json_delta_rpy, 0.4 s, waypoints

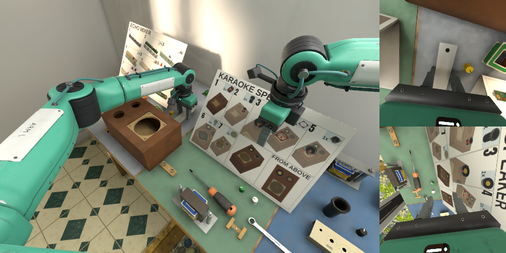R 466 -176 224, 0 -1 -100, 78 -63 0, 50. L 740 78 18, 0 -1 -100, 55 83 0, 37. Base. Camera 136 5 597, 68 5 -73, 8 -100 0

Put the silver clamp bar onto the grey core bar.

{"right": {"position": {"x": -0.3, "y": 0.0, "z": 0.2}}, "left": {"position": {"x": -19.8, "y": 1.5, "z": 123.8}, "rotation": {"roll": 0.0, "pitch": -0.2, "yaw": -4.3}, "grip": 0.28}}
